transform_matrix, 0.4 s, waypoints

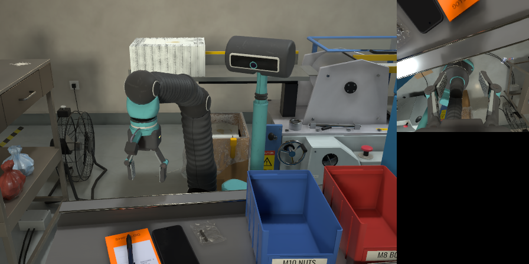R 457 188 87, 0 -1 -100, 58 -81 0, 68. Camera 989 896 576, -66 -65 -39, -70 71 0
matrix: 0.812 0.584 -0.002 0.457 0.584 -0.812 -0.007 0.188 -0.006 0.004 -1.000 0.087; gripper: 0.068

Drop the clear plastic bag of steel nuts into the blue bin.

matrix: 0.512 0.859 -0.001 0.439 0.859 -0.512 0.003 0.340 0.002 -0.002 -1.000 0.072
